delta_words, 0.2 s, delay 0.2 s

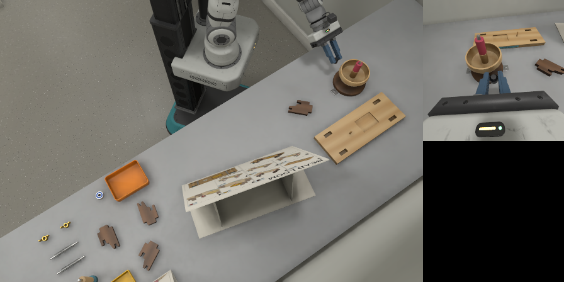R 394 1129 777, 45 56 -69, -84 0 -55, 19. Camera 2078, -5 93 38, 100 6 0

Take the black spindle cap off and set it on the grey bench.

R left 17 down 62 away 15 cw 3 close 18
